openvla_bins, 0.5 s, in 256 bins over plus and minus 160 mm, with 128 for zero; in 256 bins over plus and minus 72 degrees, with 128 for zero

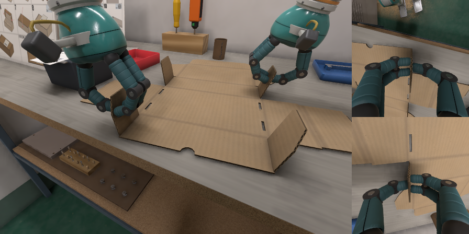R 206 -82 388, -16 69 71, -94 -33 11, 0, tips 0 -9 128, 12 6 130, -12 6 130. L -89 -7 279, 20 85 49, -93 0 37, 0, tips 0 9 129, 12 -6 130, -12 -6 130. Base. Head 2 35. Camera 186, 0 -82 -57

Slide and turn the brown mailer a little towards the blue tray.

124 122 136 128 123 125 1 128 128 128 128 128 128 128 128 128 131 131 124 128 123 124 0 128 128 128 128 128 128 128 128 128 128 128 128 128 128
